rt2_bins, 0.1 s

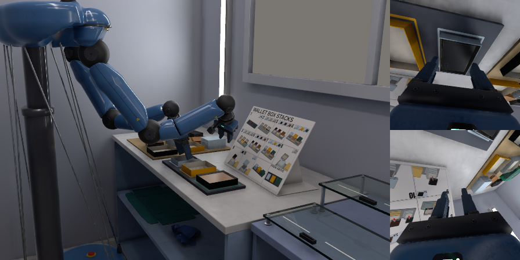R 626 -278 139, 35 55 -76, -52 79 33, 33. L 476 -171 52, 31 0 -95, 0 100 0, 77. Base. Camera -191 -1632 513, 43 88 -21, 90 -44 1

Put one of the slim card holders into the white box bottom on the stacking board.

0 128 128 128 128 128 128 167 128 128 128 128 128 128 44 128 128 128
